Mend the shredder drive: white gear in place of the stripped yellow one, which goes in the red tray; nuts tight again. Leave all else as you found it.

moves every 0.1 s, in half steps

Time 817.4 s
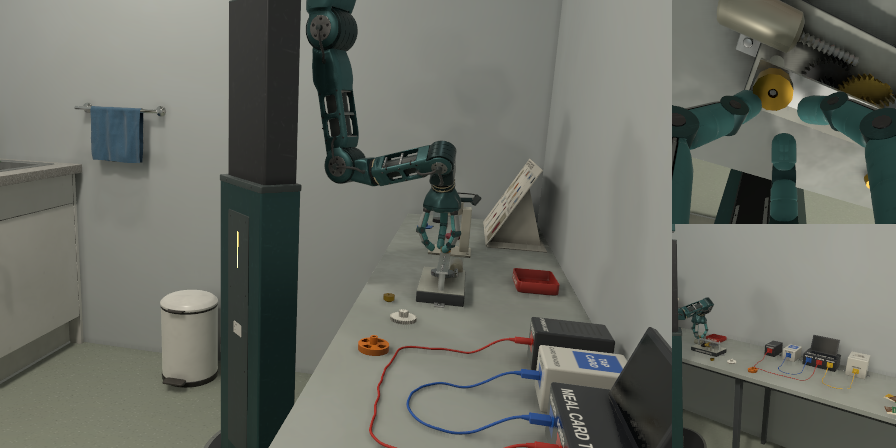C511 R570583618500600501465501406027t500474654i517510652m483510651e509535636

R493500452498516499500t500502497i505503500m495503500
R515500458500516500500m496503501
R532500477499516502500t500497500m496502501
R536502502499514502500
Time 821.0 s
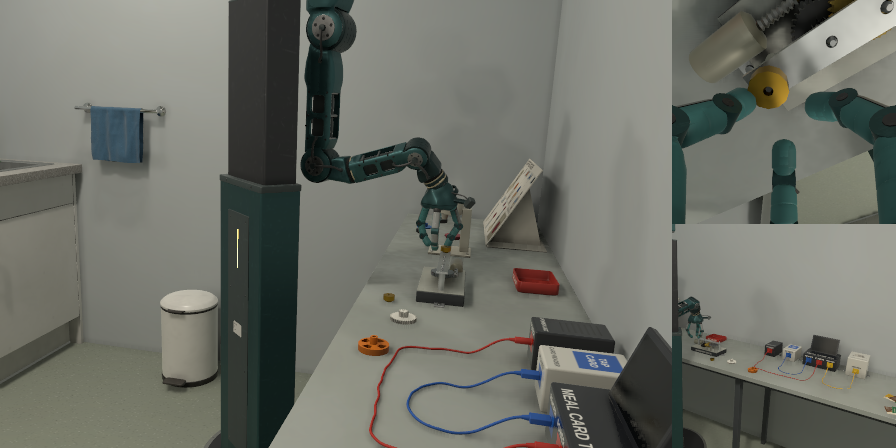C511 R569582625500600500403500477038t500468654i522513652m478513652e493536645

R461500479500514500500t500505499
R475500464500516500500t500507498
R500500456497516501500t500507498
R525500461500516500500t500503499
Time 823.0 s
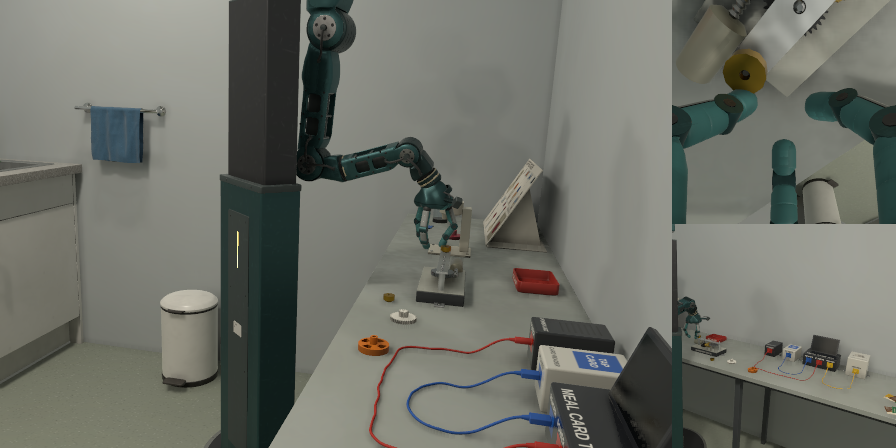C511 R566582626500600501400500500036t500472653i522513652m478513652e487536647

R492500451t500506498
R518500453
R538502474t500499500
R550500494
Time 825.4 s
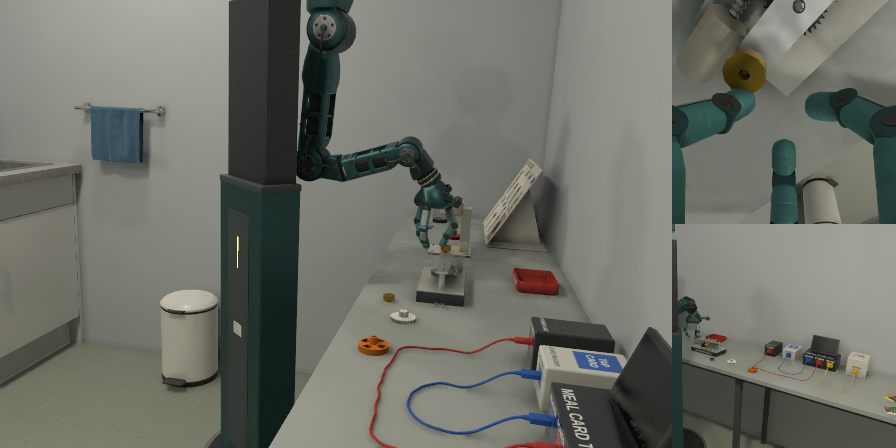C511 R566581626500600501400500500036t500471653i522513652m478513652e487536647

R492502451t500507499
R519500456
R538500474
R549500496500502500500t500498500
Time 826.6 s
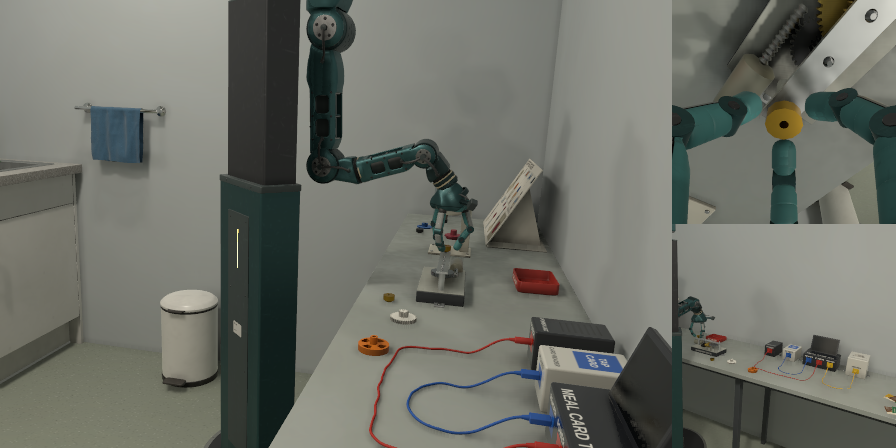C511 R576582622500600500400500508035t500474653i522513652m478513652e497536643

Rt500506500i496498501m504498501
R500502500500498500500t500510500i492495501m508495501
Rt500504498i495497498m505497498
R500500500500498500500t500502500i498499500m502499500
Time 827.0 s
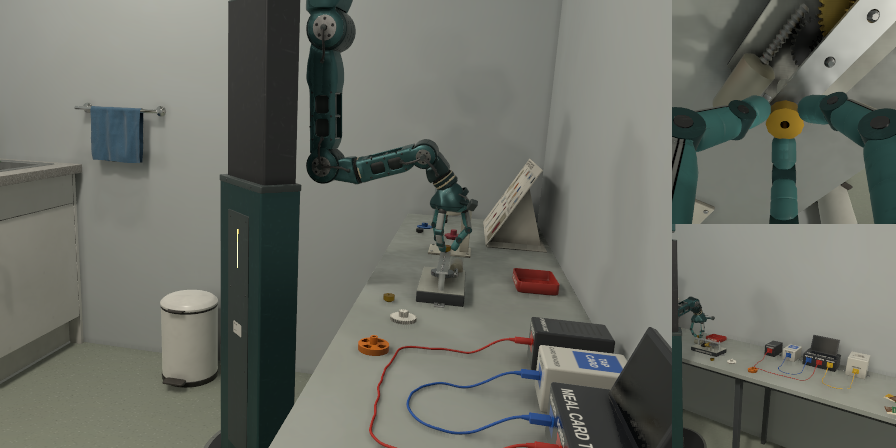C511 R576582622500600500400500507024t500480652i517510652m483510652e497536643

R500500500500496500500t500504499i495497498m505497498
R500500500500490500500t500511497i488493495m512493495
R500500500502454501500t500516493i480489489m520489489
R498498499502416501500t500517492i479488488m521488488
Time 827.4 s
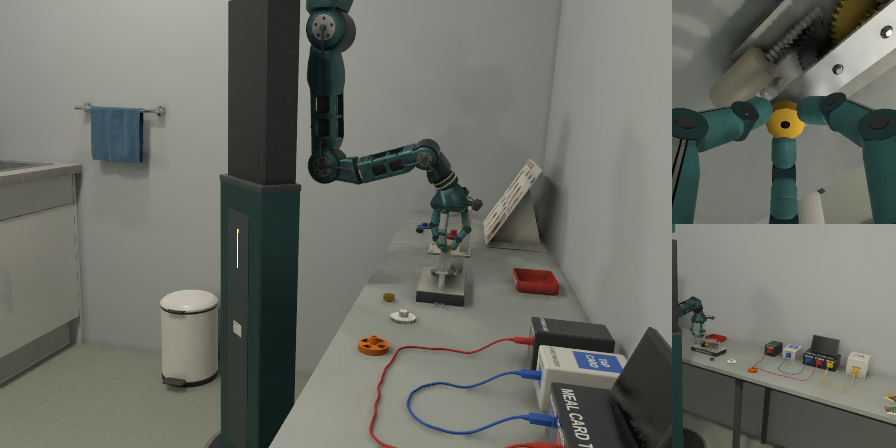C511 R576582622500600500402500482020t500482652i516509652m484509652e498536643

R498496499500396500500
R500496500500394500500
R501496498501430498500m519489489
R501496498501474498500
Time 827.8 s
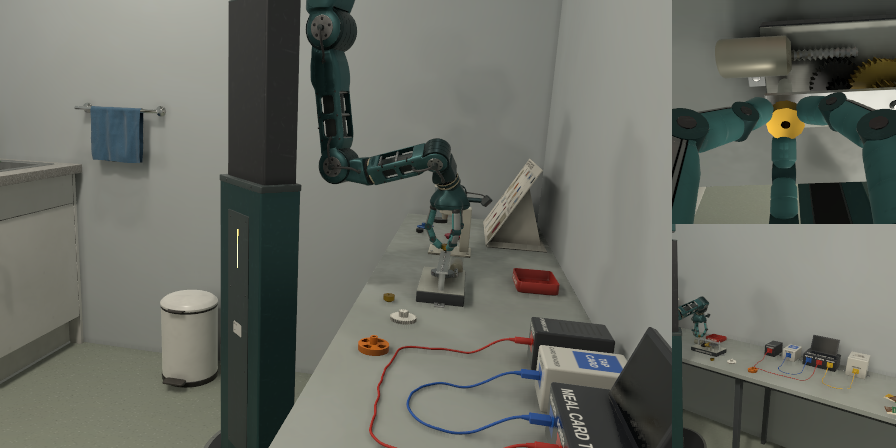C511 R576582622501600500429501429020t500482652i516509652m485509652e505536639

hold
hold
hold
hold
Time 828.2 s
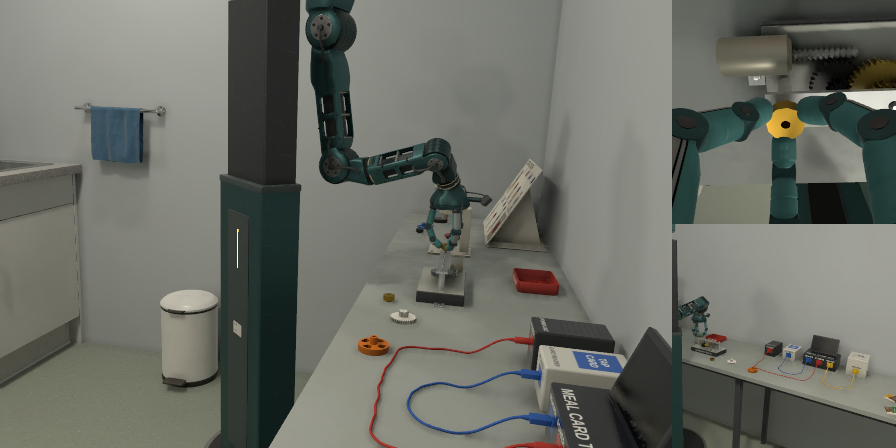C511 R576582622500600500429500429020t500482652i516509652m485509652e506536639

hold
R499500497
hold
hold
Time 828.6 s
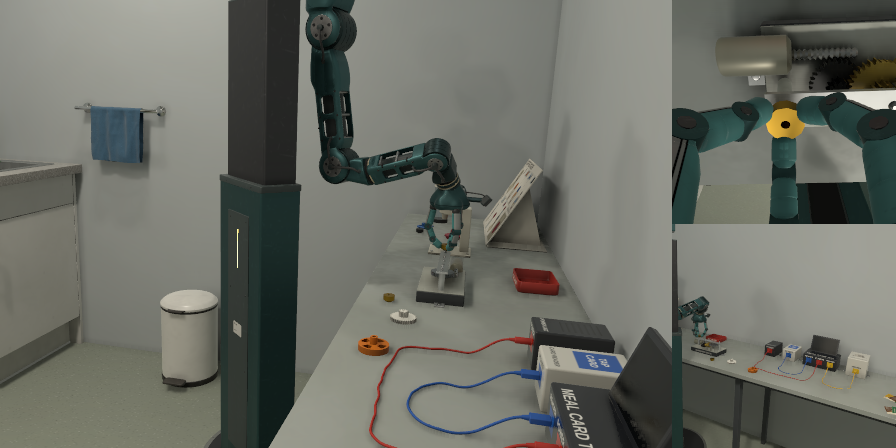C511 R576582622500600500429501429020t500482652i516509652m485509652e506536639

R499494497
R499488497
R501482498
R495480497499502502500
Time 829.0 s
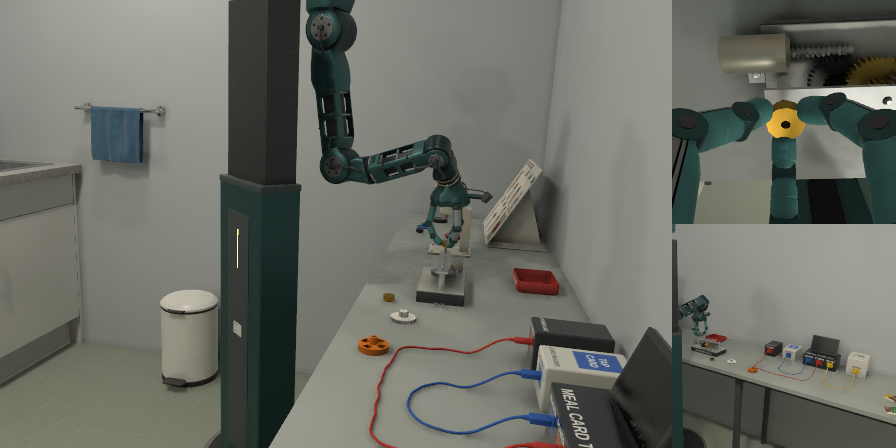C511 R576579622500600500429500429020t500482652i516509652m485509652e506536639

R474484494
R445492491500500500500
R415502483499500497500
R395516478
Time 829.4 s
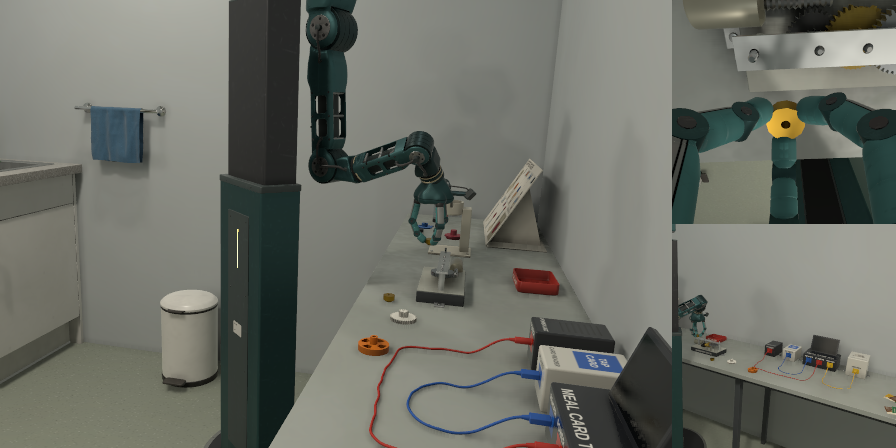C511 R562578619501600500429501430020t500482652i516509652m485509652e498536642

R402544482
R421572484
R444592488
R463592492
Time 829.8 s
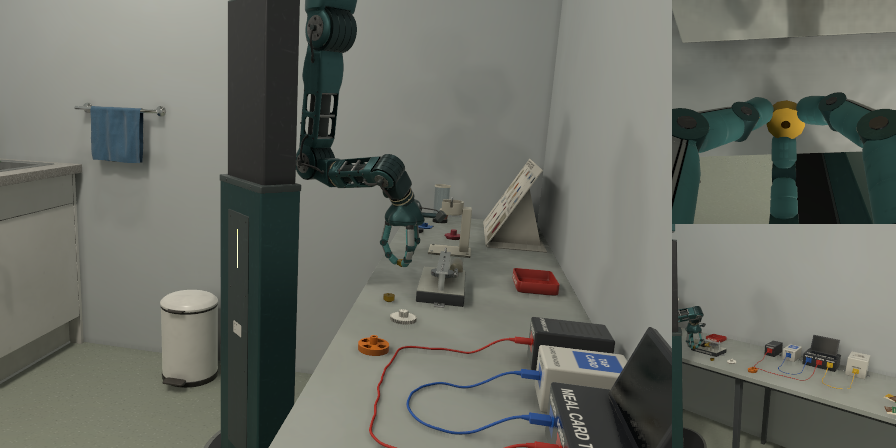C511 R547594616501600500429501430020t500482652i516509652m485509652e489536651

R479572497
R489544498498500499500
R496520500
R498506499
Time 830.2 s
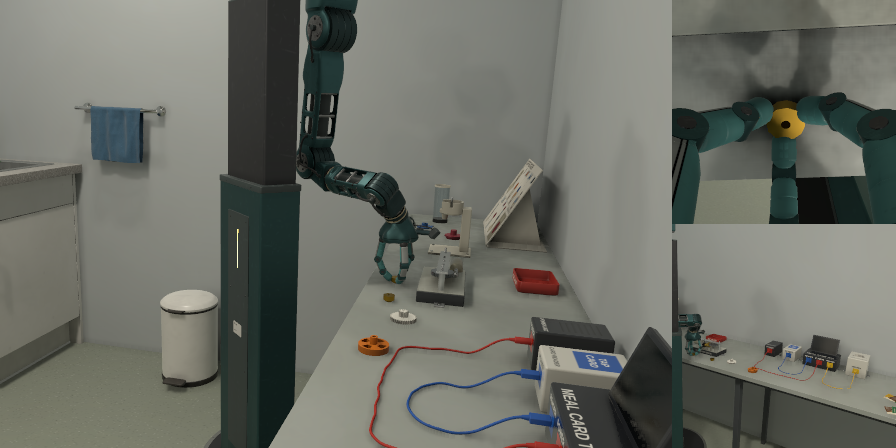C511 R545603615502600499429501430020t500482652i516509652m485509652e488535653

hold
hold
Rt500512494i484490491m515492492
R500498500t500504498i494496498m505497498
Rt500499500i501500500m499500500
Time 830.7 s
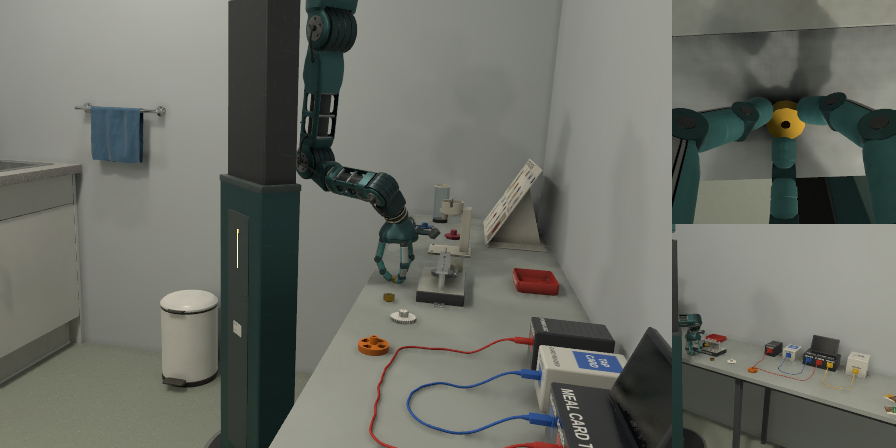C511 R545603615502600499429501430020t500482652i517510653m484509652e488535653

R500494500t500499500
R503476499t500499500i501501500m499501500
R508454498t500498500i502501500m499501500
R518426492t500494499i505503499m495503499
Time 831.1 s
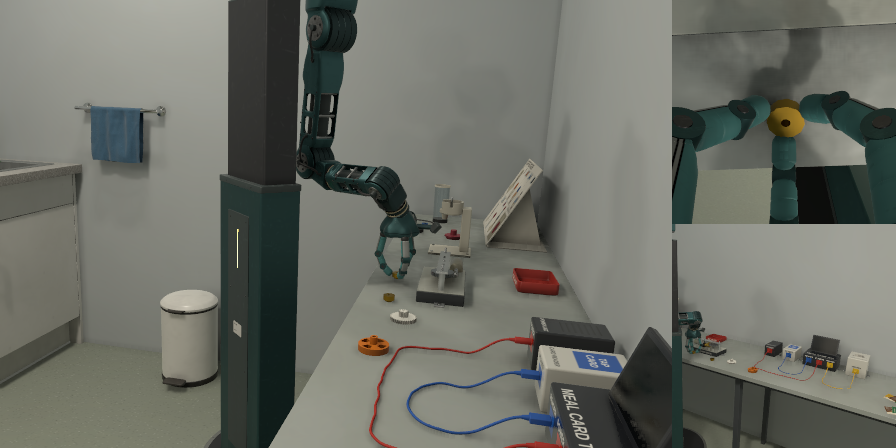C511 R545597615502600499429501430025t500480653i519511653m482510653e488535653

R531408483t500489500i509505500m491505500
R553412473502498501500t500486500i512507500m487507500
R572428464501496503500i509505500
R592458454501494503500
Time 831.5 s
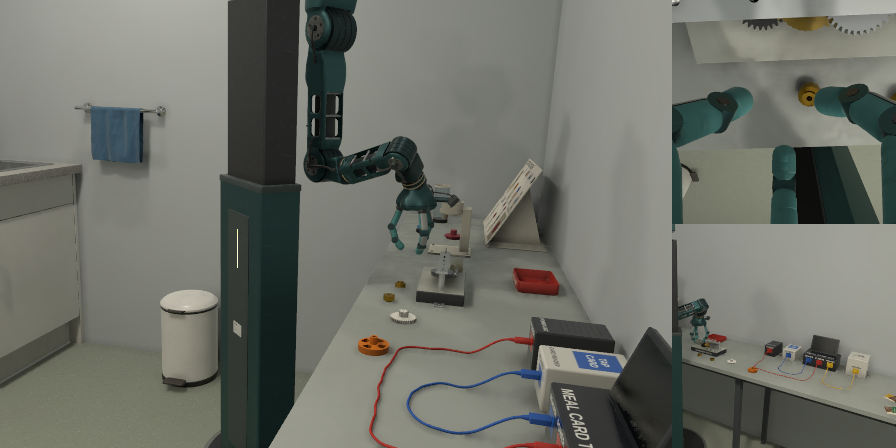C511 R556579610501600499430500429051t500466652i530517653m471517652e497536643

R598490451502494501500
R579518460502496501500
R550536474500498500500
R522540490
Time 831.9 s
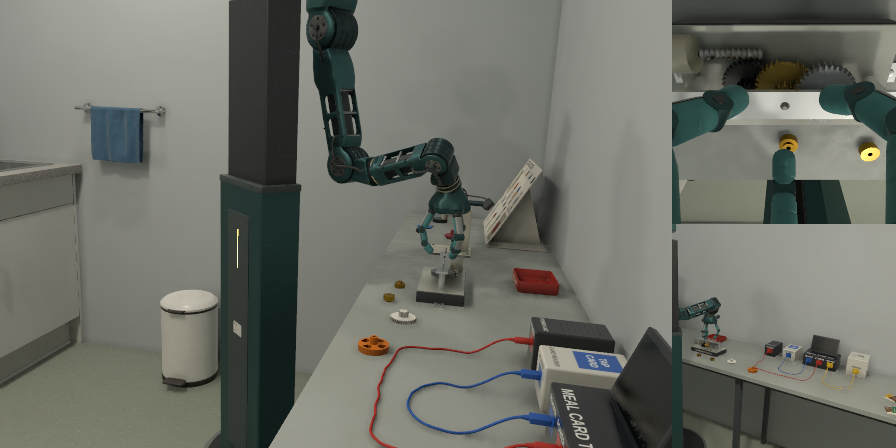C511 R573582601499600500432500427056t500464652i531518652m469518652e512534631

R504534498
R497522501
R500510500
hold
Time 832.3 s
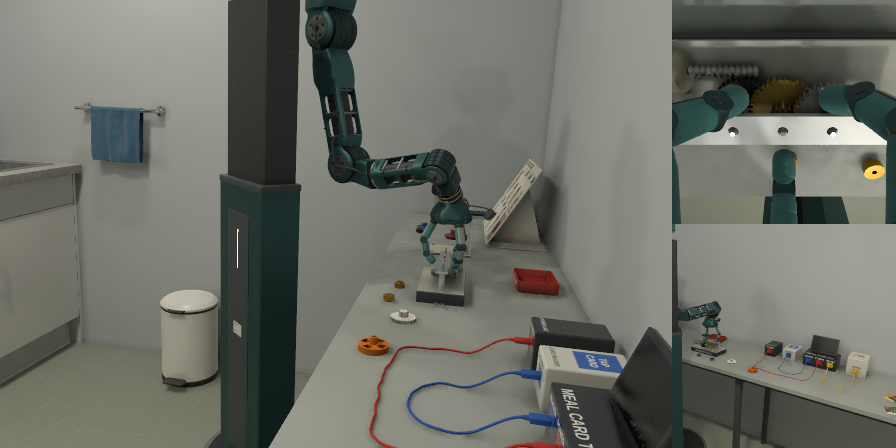C511 R574587601500600500432500427056t500464652i531518652m469518652e512534631

hold
hold
hold
hold
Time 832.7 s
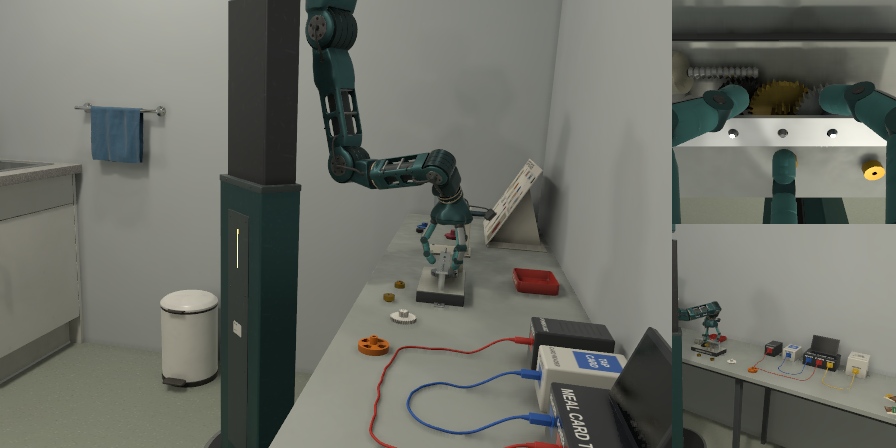C511 R574587601500600500432500427056t500464652i531518652m469518652e512534631

hold
R499500502
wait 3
R497502501t500505500i495497500m505497500
Rt500511500i490494500m510494500
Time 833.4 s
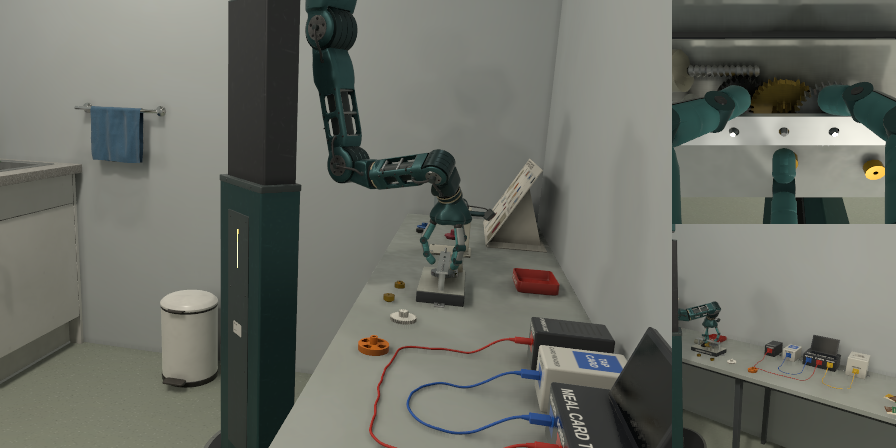C511 R573587601500600500432500427050t500467652i529517653m471517653e511534631

Rt500512500i490494500m510494500
Rt500502499i497498499m503498499
Rt500503498i495497497m506497497
Rt500504498i494497497m507496496
R500500500t500505499i493496498
Rt500505499i493496498m508495497
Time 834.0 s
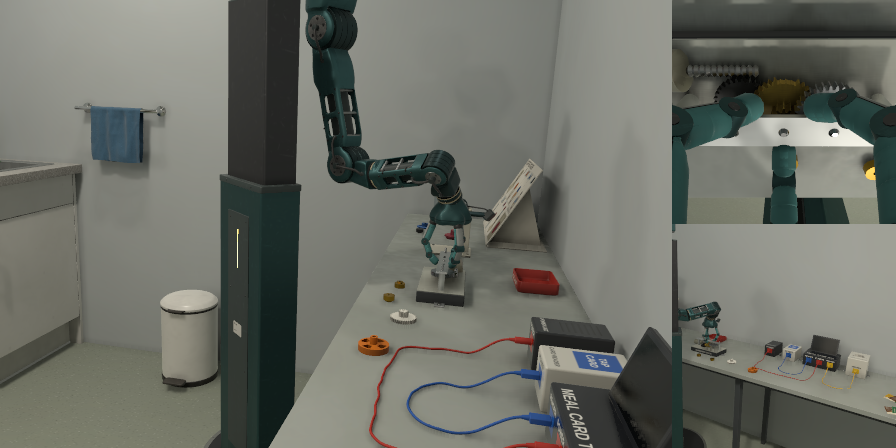C511 R573587601500600500432500427034t500475651i521512651m477513652e511534631

R500492500
R500486500t500504499i494496498m510494497
R499482502
R499480502t500504499m511494496
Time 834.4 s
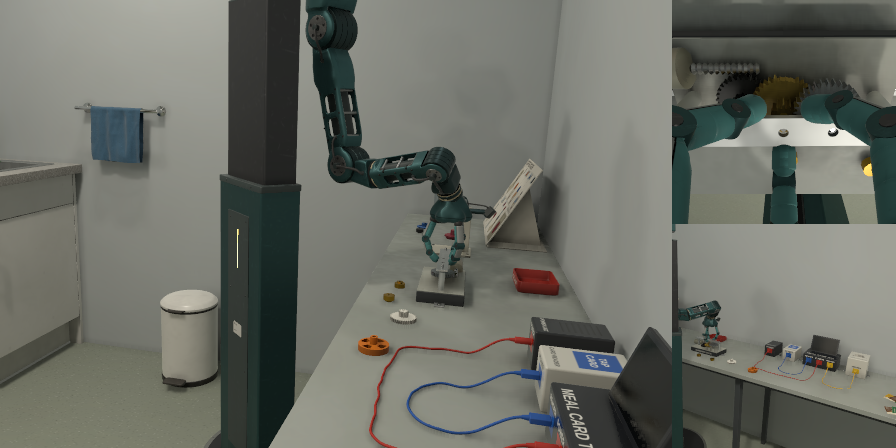C511 R573585601500600500432500427031t500477651i519511651m476514652e511534631

R500480500i494497497m512493495
R498480499t500504498i493496497
Rt500504498
R500496500
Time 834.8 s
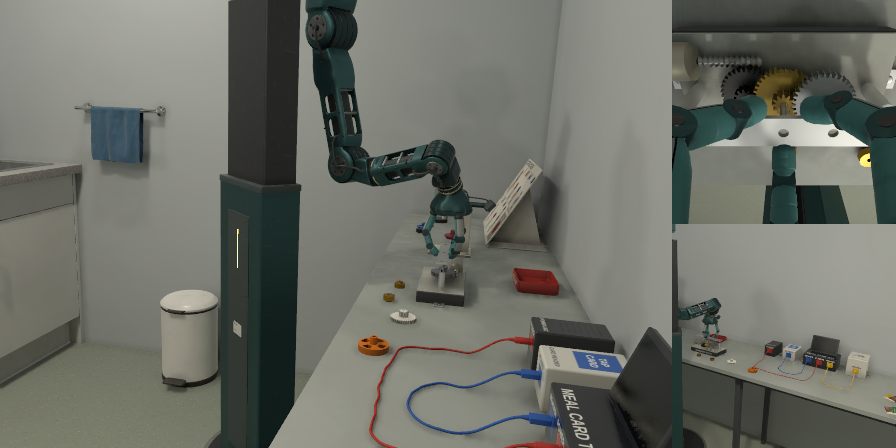C511 R573581601500600500432500427030t500478651i519511651m477514652e511534631

R500498500
hold
R500496500
R491482499
R474472497
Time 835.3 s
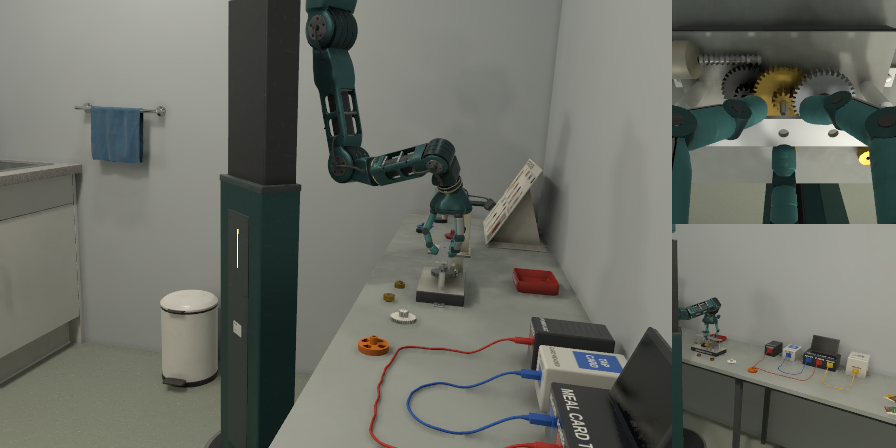C511 R573580601500600500432500427030t500478651i518511651m477514652e511534631

R442480492501498503500
R413494486501498505500
R402514485
R407534485500500504500
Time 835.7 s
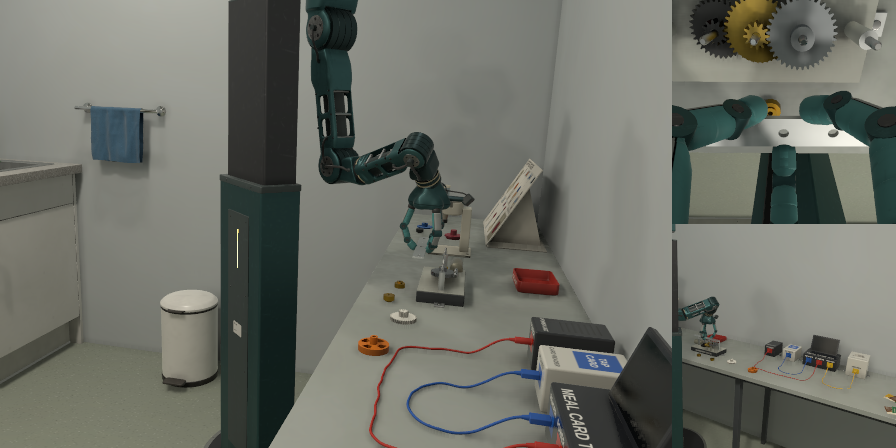C511 R556578598498600500433499426030t500478651i518511651m477514652e504536634

R427558490
R449576491
R468570495
R480554498
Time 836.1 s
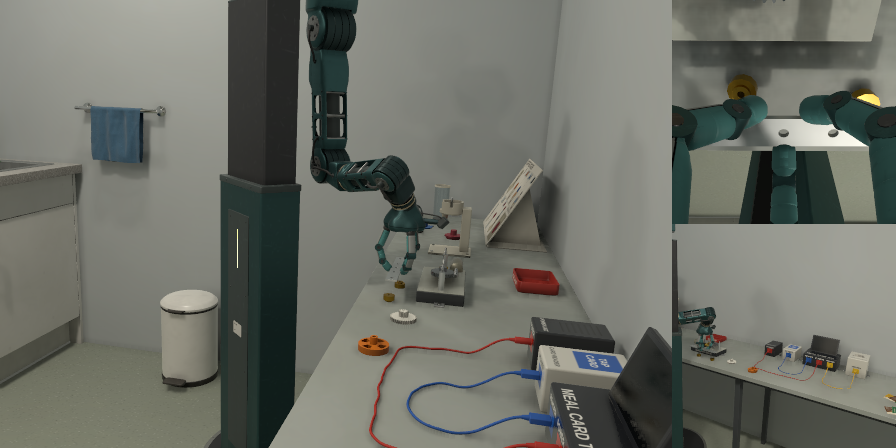C511 R544593596497600501433498426030t500478651i518511651m476514652e499536639

R491528499499500502500
hold
R500498500
hold
R501496498
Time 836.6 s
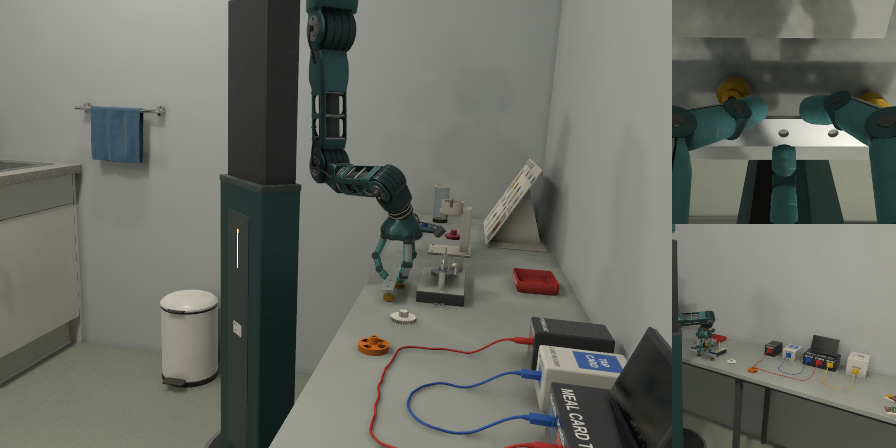C511 R542596596496600500433498426030t500478651i518511651m476514652e499536640

R502484489500506500500
R504474481500512500500
R503494479500514500500
R502520480501514503500
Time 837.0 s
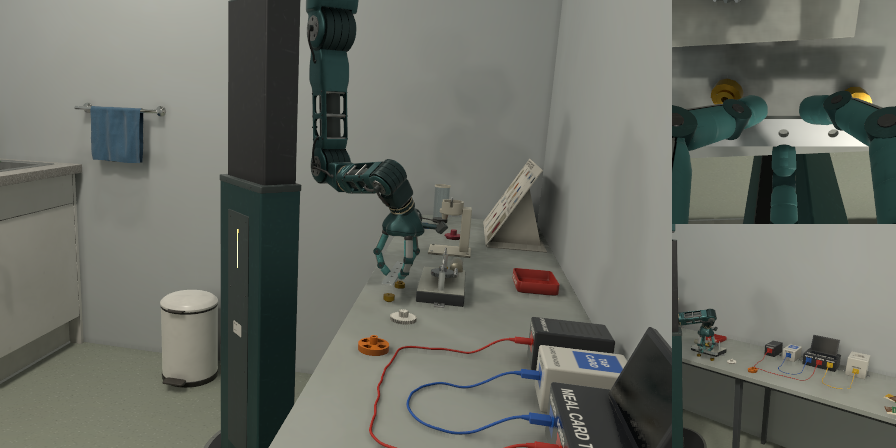C511 R543594593496600500428498431030t500478651i518511651m476514652e500536638

R501520487
R500506496500504500500
hold
hold
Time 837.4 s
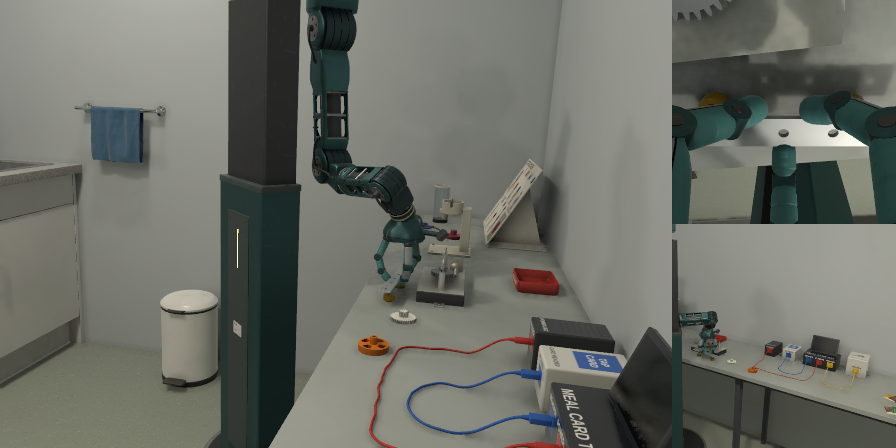C511 R543597591495600501425497434030t500478651i518511651m476514652e500536637

R500512500
R500526500498498499500
R500524500
R499516502
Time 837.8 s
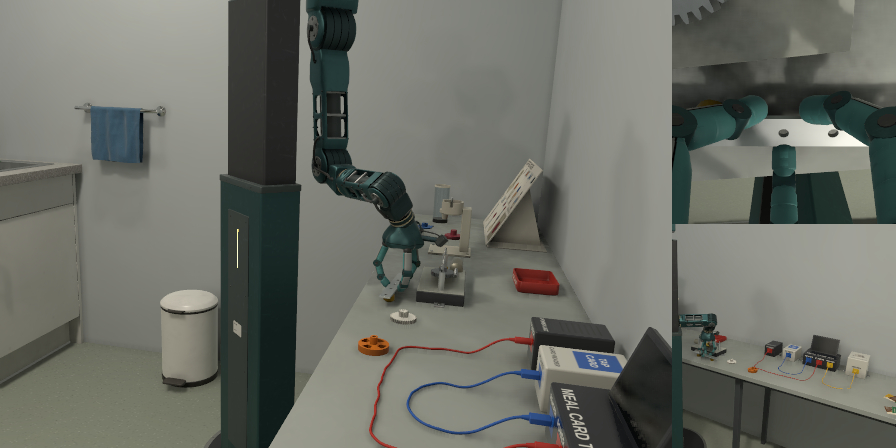C511 R543601591496600500425497434030t500478651i518511651m476514652e500536637

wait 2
R500500500
hold
Rm511493495
Rt500500499i498499499m508496497
R500498500t500494501i505503501m500500499
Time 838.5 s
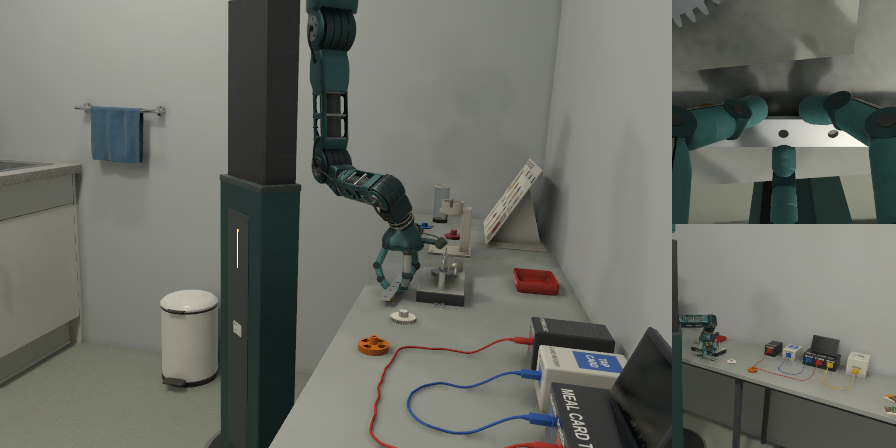C511 R543602592496600500425497434030t500478651i518511651m476514652e500536637

Rt500489502i510506502m496503500
R502494501t500490502i510506502m495503500
R503480499
R506460501i503502500
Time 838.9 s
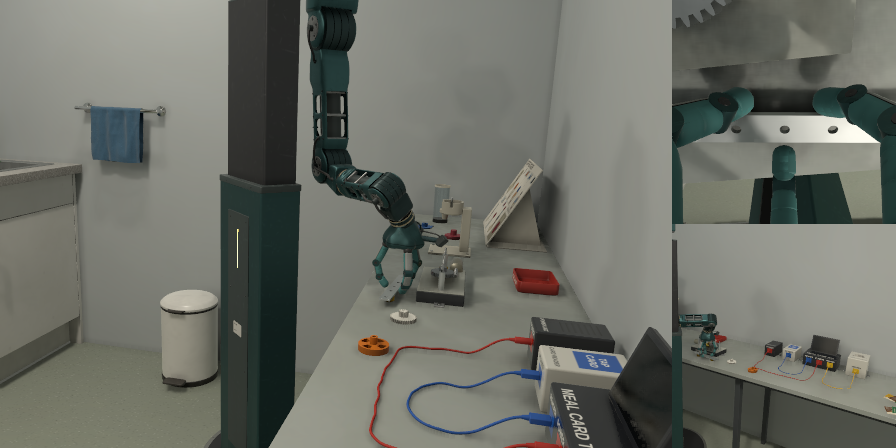C511 R543599592496600500425497434049t500467653i528516653m472516652e500536637

R516434500
R527416502500498500500
R547416502501496498500
R568428503501494498500
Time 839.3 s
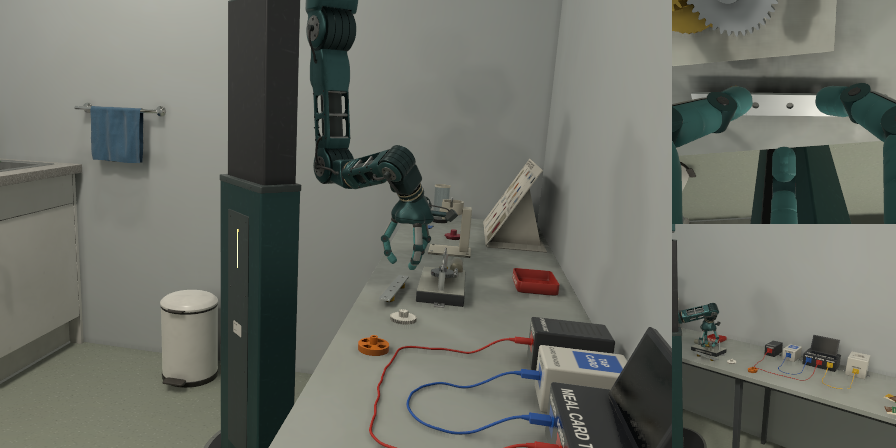C511 R550583592497600500426498433051t500466653i529517652m471517653e503536634

R589456503500490496500
R597486504500488496500
R572522503500490496500
R538546502
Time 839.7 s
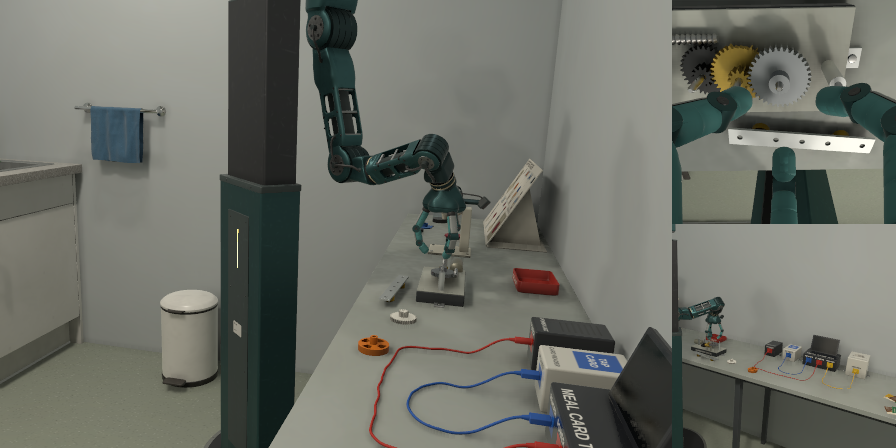C511 R568579592499600500432499427051t500466653i529517652m471517653e512533627

R513548501
R502536501
R497520501
R498508499
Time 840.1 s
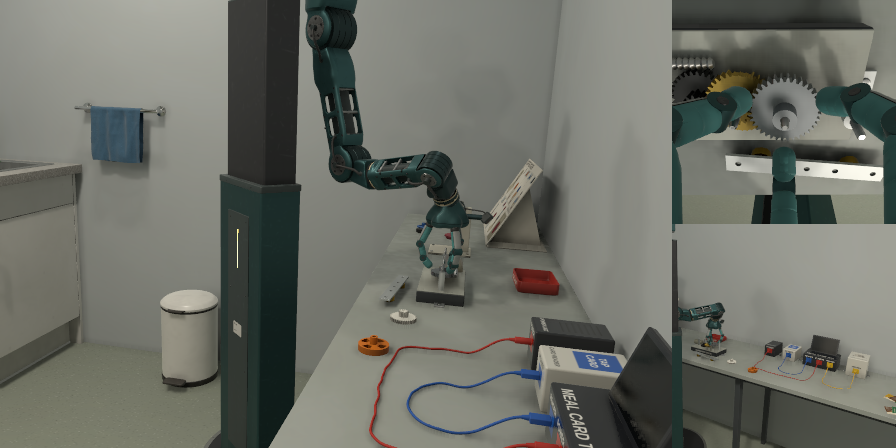C511 R570587593500600500432500427051t500466653i529517652m471517653e512533627

hold
R500502500500498500500
hold
hold
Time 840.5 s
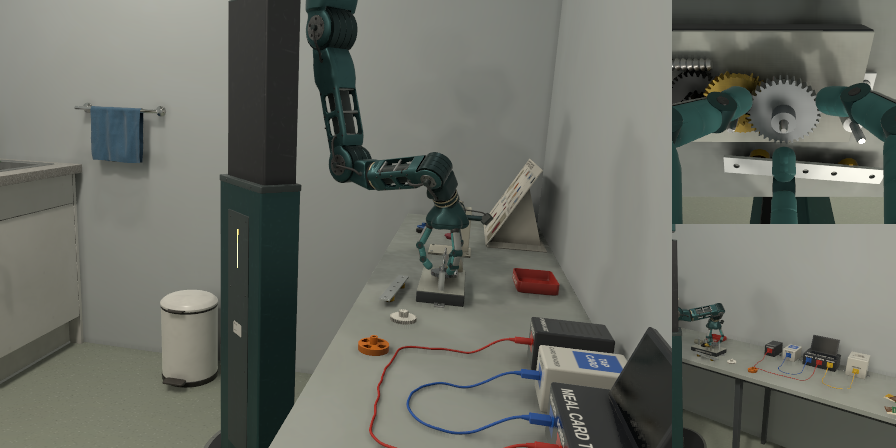C511 R570588593500600500432500426051t500466653i529517652m471517653e512533627

Rt500503500i498499500m503499500
Rt500509500i493496500m507496500
R499502502t500512500i490494500m510494500
R499504502t500512500i490494500m511494500
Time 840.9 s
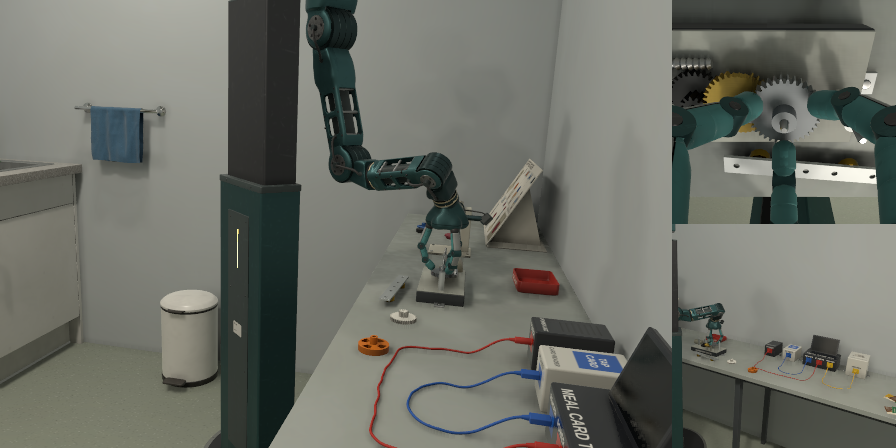C511 R570588593500600500432500426033t500476653i522513653m478513653e512534627

Rt500513500i489494500m511494500
R500502500t500511500i489494500m511494500
Rt500506500i495497500m505497500
Rt500500499i499500499m505497499
Rt500507496i492495495m508495495
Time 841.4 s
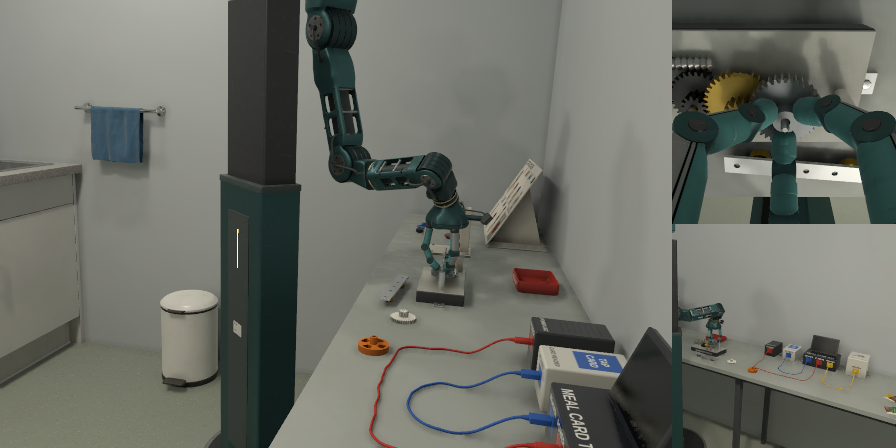C511 R570588593500600500433500426014t500485653i514508653m487508653e512533627

R500502500t500514493i484491491m515491491
R501488498t500518491i479488487m520489487
R501470498t500512494i485491492m513492492
R501460498t500512494i484491491m514492491
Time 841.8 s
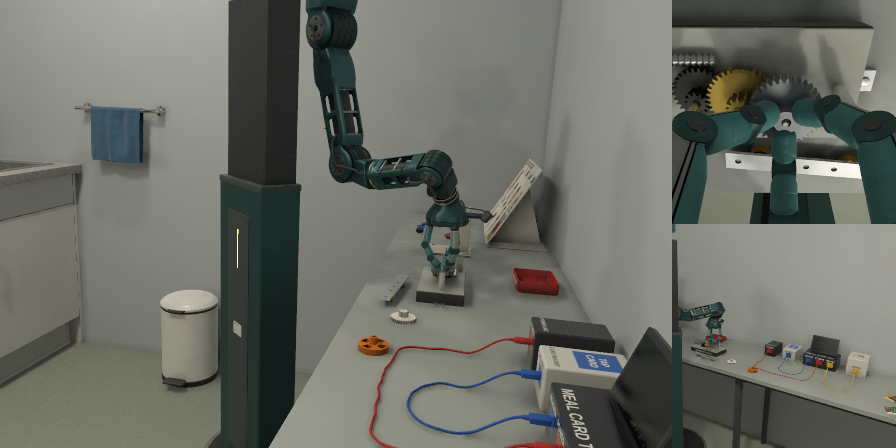C511 R570585593500600500433500426011t500487652i513508652m488507652e512534627

R501458498t500514493i482489489m516491490
R500472500t500515492i480488487m518490488
R500490500t500516492i479487487m518489488
hold
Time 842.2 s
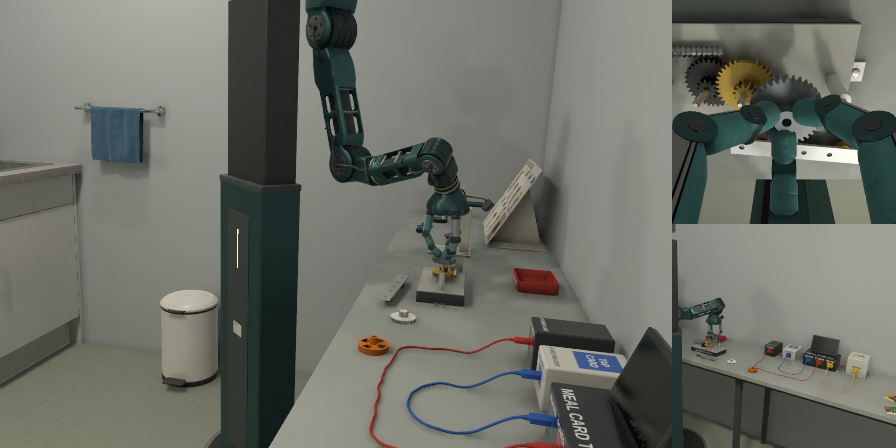C511 R570580593500600500432500426011t500488652i514508652m489506652e512533627

hold
R517490494500502500500
R540482487499504497500
R573490478499504497500
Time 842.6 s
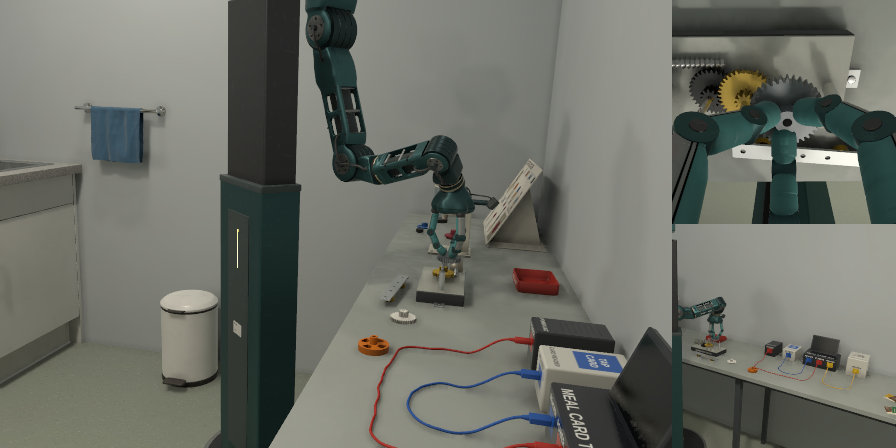C511 R574578591501600500431500427011t500488652i514508653m489506652e515532625

R597506473498506499500
R597536473497506498500
R580566478
R557584485499502497500
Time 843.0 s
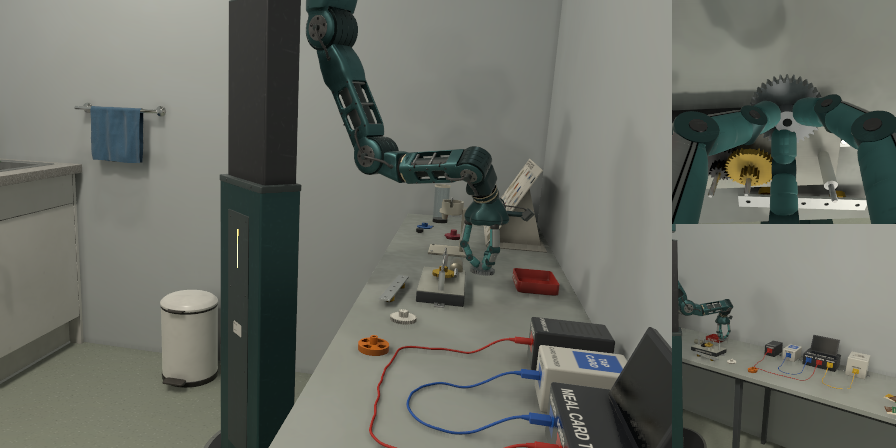C511 R593586586501600498429500430011t500488652i514508653m489506652e529525616

R537586489
R517570494
R506544497i479487486m518491489
R503520499i479487486m518491489
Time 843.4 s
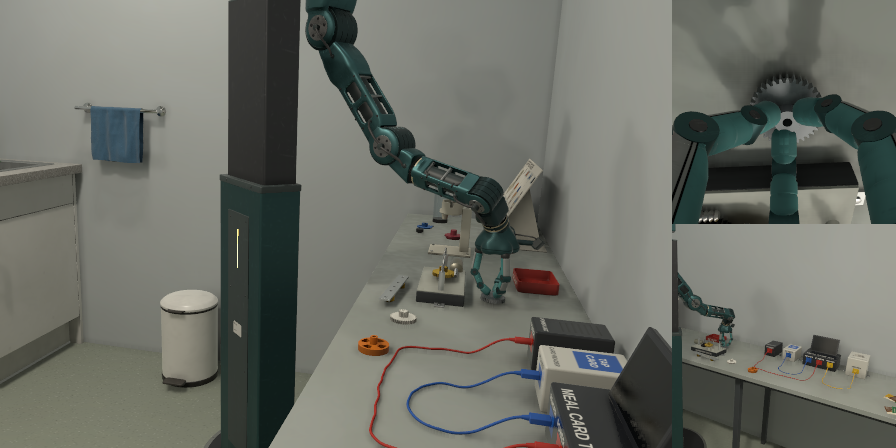C511 R599600584502600498429500430011t500488652i514508653m489506652e537519611

R499506502i479487486m518491489
Ri479487486m518491489
Rt501515492i479487486m518491489
Rt500511494i484490490m514493492
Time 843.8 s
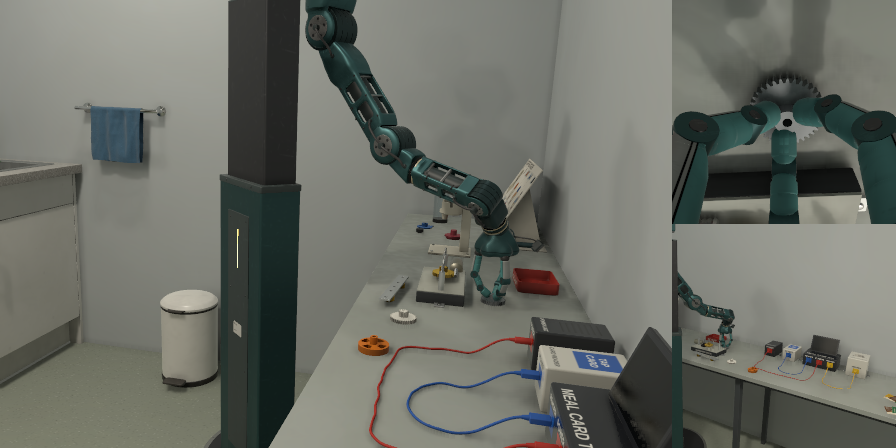C511 R599601584502600498429500430011t500488652i514508653m488507652e537519611

Rt500504498i494496497m505498497
R500498500t500499500i501500500m499500500
Rt500499500
R500496500t500499500i501501500m499501500
R497478501t500498500i502501500m498501500
R494454503t500493500i504503500m495503500
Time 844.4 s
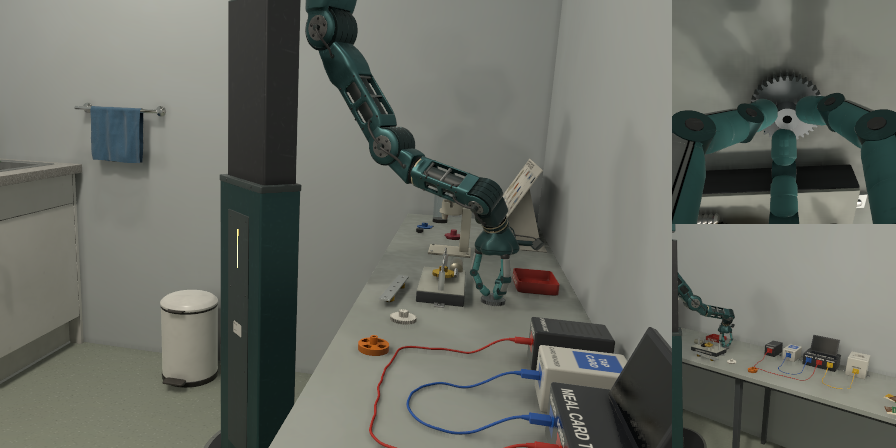C511 R599599584502600498429500430016t500485653i516509653m487508652e536520612

R484426511t500489500i507504500m492505500
R470406520i505503500
R445416535501498503500
R423438548502496504500t500499500
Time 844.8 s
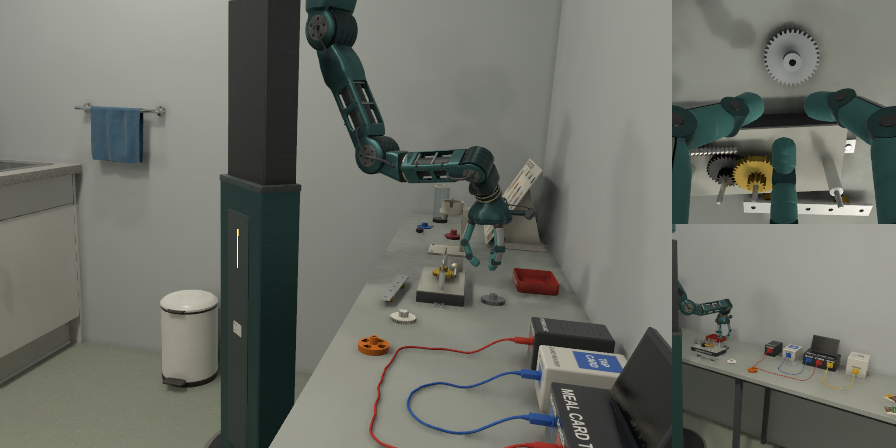C511 R592581589502600498429500430033t500475653i522513653m479512652e527527619

R409468556502494504500
R406494558502494504500
R429532546
R460560525503498502500
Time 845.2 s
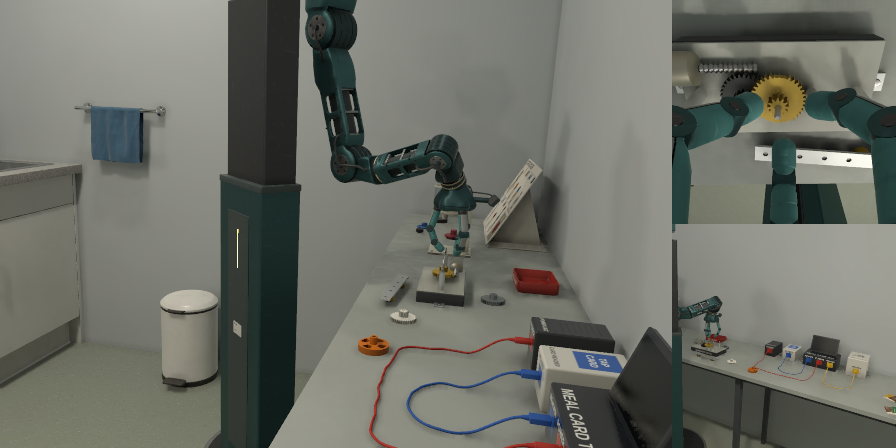C511 R574580600501600499431500427034t500475653i522513653m478512652e512534630

R482562510
R496546502
R501524498
R500510500
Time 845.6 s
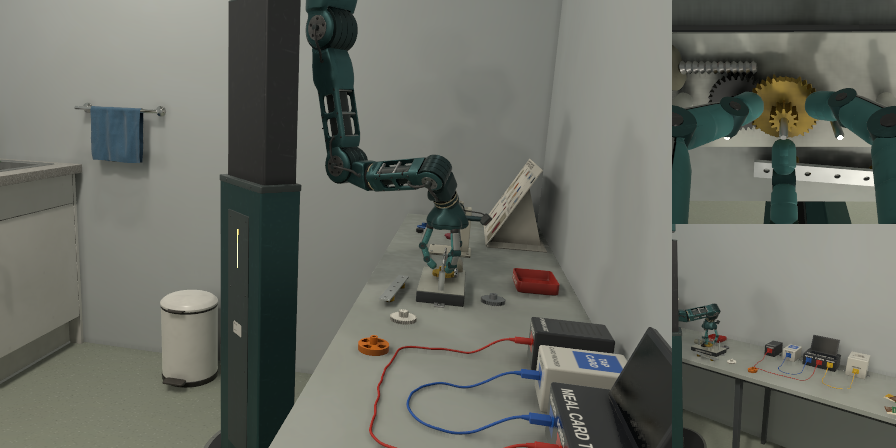C511 R572590601500600501432500427034t500475653i522513653m478512652e510535632

hold
hold
hold
hold
